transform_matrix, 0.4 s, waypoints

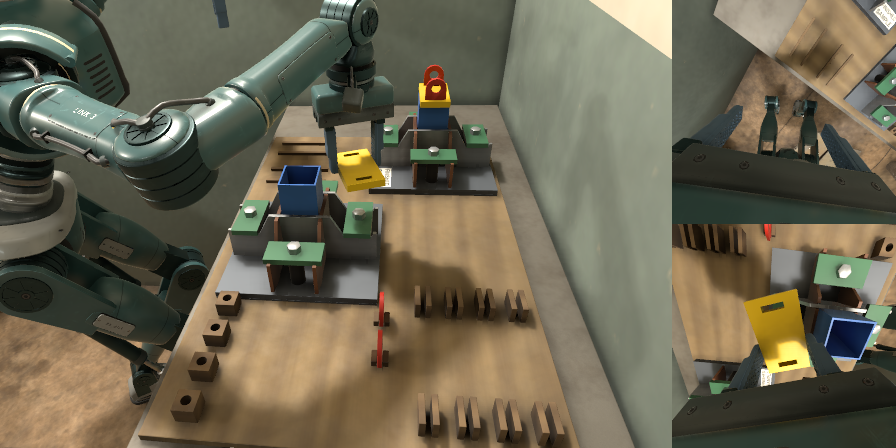R 475 -371 185, 1 -1 -100, -99 15 -1, 58. L 376 76 326, 0 0 -100, -11 -99 0, 110. Base. Camera 227 -968 549, 27 75 -60, 93 -37 -5
right matrix: -0.154 -0.988 0.006 0.475 -0.988 0.154 -0.008 -0.371 0.007 -0.008 -1.000 0.185; gripper: 0.058
left matrix: 0.994 -0.110 0.000 0.376 -0.110 -0.994 0.001 0.076 0.000 -0.001 -1.000 0.326; gripper: 0.110
base: 0.000 0.000 0.000

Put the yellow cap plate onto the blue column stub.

right matrix: -0.453 -0.892 0.011 0.402 -0.892 0.453 -0.007 -0.330 0.002 -0.013 -1.000 0.222; gripper: 0.048
left matrix: 0.995 -0.099 -0.001 0.375 -0.099 -0.995 -0.001 0.076 0.000 0.001 -1.000 0.326
base: -0.001 0.000 0.000
